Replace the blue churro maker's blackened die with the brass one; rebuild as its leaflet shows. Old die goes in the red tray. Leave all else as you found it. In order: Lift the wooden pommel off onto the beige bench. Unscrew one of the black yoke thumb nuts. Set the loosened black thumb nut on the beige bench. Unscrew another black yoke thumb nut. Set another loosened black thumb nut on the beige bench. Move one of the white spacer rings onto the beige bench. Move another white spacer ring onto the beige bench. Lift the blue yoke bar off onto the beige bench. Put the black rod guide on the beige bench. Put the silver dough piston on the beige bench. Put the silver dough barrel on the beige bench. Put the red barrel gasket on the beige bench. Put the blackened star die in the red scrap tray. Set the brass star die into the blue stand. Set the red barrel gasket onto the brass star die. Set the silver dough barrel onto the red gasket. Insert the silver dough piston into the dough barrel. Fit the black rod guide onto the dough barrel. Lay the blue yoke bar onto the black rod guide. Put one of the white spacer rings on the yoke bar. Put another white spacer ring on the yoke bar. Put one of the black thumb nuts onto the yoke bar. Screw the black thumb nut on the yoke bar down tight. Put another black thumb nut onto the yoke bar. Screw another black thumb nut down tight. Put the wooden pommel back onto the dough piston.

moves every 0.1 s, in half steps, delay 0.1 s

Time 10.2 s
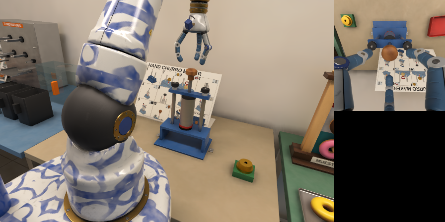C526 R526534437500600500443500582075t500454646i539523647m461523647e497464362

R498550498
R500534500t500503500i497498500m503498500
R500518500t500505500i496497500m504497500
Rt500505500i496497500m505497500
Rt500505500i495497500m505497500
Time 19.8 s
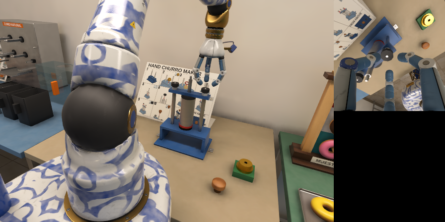C526 R540553430499600499485499401039t500472646i523514647m476514647e486468373

R500524500t500504500i495498500m504497500
Rt500504500i495498500m504497500
Rt500504500i495498500m504497500
Rt500502501i499500500m500501500
R500500502500492500500t500503499i494496497m506497497
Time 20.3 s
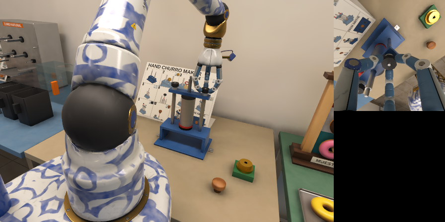C526 R540559430500600500481500402028t500478646i518511647m480511647e486470374

R500500502500460500500t500507497i489493494m511494495
R500500500500422500500t500508496i487492493m513492494
R500498500500396500500t500506497i490492494m511494495
R500498502500386500500t500507496i489492494m512494494
R500498502502382500500t500508496i488491493m514494493
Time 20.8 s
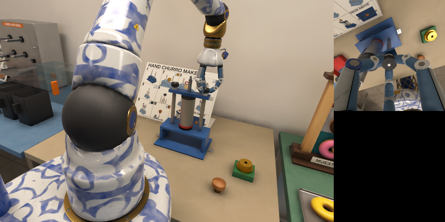C526 R540559430500600500530500405025t500479646i517511646m481510646e489469373

R498498502502380502500t500509496i487491493
R498498500500378502500
R498498502500378500500
R498498500502380500500
R498498500502380500500
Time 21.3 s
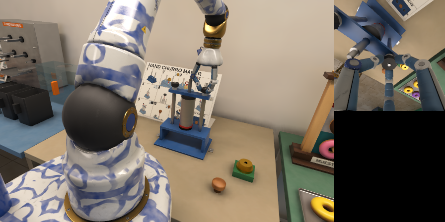C526 R540559431500600500599500485025t500479646i517511646m481510646e494468369

R498498500500380502500
R498498500500380502500
R498498500500380500500
R498498500500378500500
R498498500500378502500i488490493
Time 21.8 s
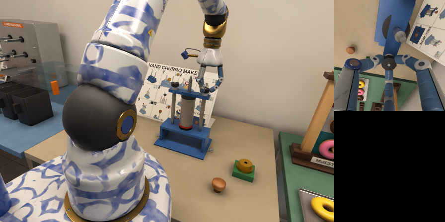C526 R540559431500600501557499582025t500479646i516511646m481510646e499467365

R500498500500380502500
R500498500500380500500
R500498500500380500500
R500498498500380500500
R500498498500378500500
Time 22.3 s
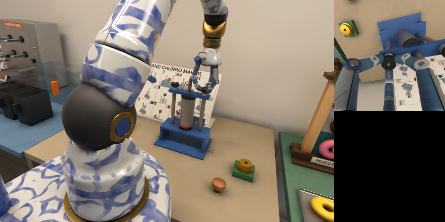C526 R540559431500600500450500587025t500479646i517510646m481510646e504467362

R500498500500378502500
R500498500500380502500
R500498500500380500500m514495494
R500498500500382500500t500507497i490493495m510496496
R502498500500390500500t500502499i497498499m503499499
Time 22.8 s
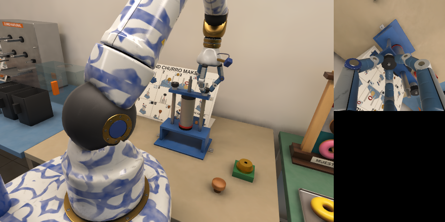C526 R540558430500600500400500493025t500479646i517510646m482510646e510468360

R502498500500412500500t500499500i500501500m499500500
R500498500500482500500t500498500i501500500m499500500
R500500502500556500500t500498500i502500500m499501500
R500500500502600500500t500497500i502500499m498501499
R500500500500616500500
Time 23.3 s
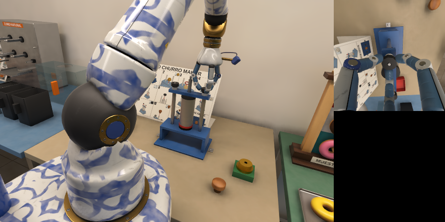C526 R540558431500600500410500456029t500477646i519511647m480511646e512469359

R498498500500620500500t500499500i501501499
R500500500500620498500
R500500498500620500500i502502500m499501500
R500500500500620500500t500499501m499501501
R500500500498620500500i502501501
